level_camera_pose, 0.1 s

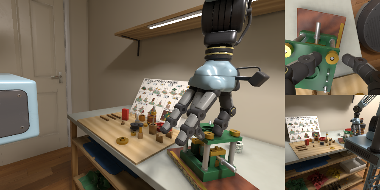R 180 135 344, 0 100 0, -92 0 -40, 36, tips 0 -32 176, 30 116 164, 0 28 178, -30 116 164. Camera 1096, 1 15 99, 100 -5 0
R545534336500600500408500460036t500500500i500500500m500500500r500500500

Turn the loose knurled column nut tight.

R545532336500600500408500460037t500500501i500508494r500509492
